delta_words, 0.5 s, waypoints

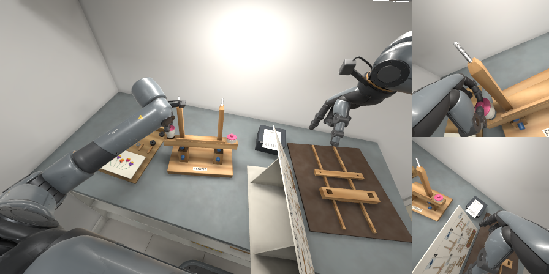R 320 348 318, -21 88 -42, 20 46 87, 70, tips 17 -13 122, 29 103 124, 6 44 75, -13 40 67. L -145 494 479, 4 99 -16, 12 -17 -98, 2, tips 17 -33 107, 25 -57 109, 6 -45 63, -14 -43 56. Base. Head 17 49. Camera 684, 0 75 66, 100 0 0

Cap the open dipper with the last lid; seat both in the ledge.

R right 0 close 1t500500500i501502499m500500500r500500499 L down 4 near 1 close 2t501494498i499506497m500500500r500500500 B500500500
